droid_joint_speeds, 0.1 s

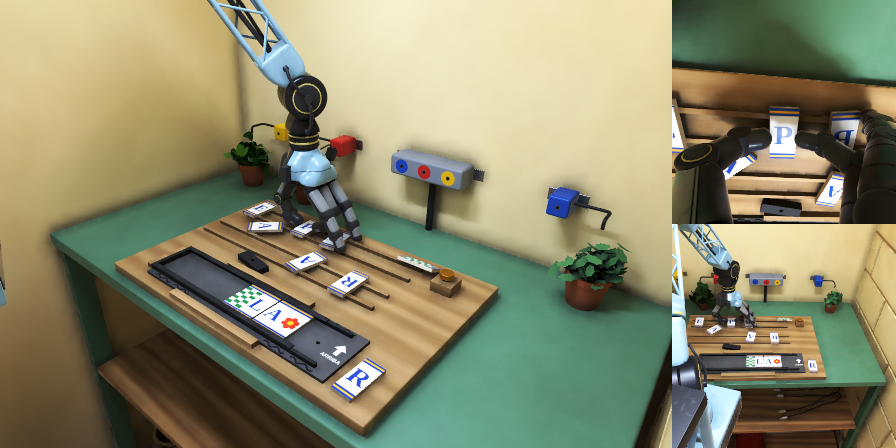R joints -30 47 -26 106 33 34 55, 697 107 855, 1 -3 -100, 32 -95 3, 27, tips 0 -27 158, 30 104 172, 0 23 161, -30 109 169. Torso joints 540. Camera 231 -704 1330, 49 75 -45, 84 -55 1

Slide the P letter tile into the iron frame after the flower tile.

[-0.03, -0.06, -0.03, 0.03, -0.03, 0.03, 0.02, 0.92, 0.000, 0.000, 0.000, 0.000, 0.022, -0.005, 0.000, 0.000, 0.000, 0.000, 0.017, -0.001, 0.000]
